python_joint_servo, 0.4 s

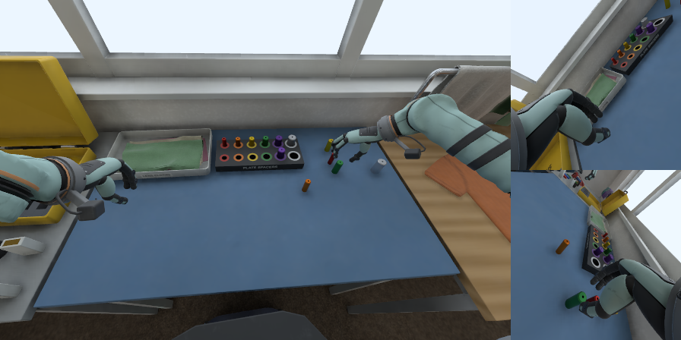R joints 44 77 -27 92 130 -74 -28, 542 -338 77, 2 6 -100, 47 88 6, 34, tips 13 16 105, 18 62 105, 3 62 105. L joints 51 71 -22 142 95 -111 97, 441 206 148, 0 0 -100, -98 17 0, 20, tips 13 -23 105, 18 -55 105, 3 -56 105. Torso joints 150. Base. Head -8 38. Camera 208 -13 492, 60 -11 -79, -14 -99 3
right.servo_j([0.775, 1.350, -0.466, 1.604, 2.269, -1.288, -0.481])
right.gripper.move(0.034)
right.move_thumb(0.013, 0.016, 0.105)
right.move_index(0.018, 0.062, 0.105)
right.move_middle(0.003, 0.062, 0.105)
left.servo_j([0.895, 1.244, -0.386, 2.484, 1.657, -1.936, 1.686])
left.gripper.move(0.020)
left.move_thumb(0.013, -0.023, 0.105)
left.move_index(0.018, -0.055, 0.105)
left.move_middle(0.003, -0.056, 0.105)
torso.move(0.150)
base.move(0.000, 0.000, 0.000)
head.move(-0.141, 0.663)

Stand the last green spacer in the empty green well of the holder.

right.servo_j([0.744, 1.312, -0.473, 1.585, 2.227, -1.257, -0.518])
right.gripper.move(0.033)
left.move_thumb(0.013, -0.022, 0.104)
left.move_middle(0.004, -0.056, 0.105)
head.move(-0.143, 0.664)
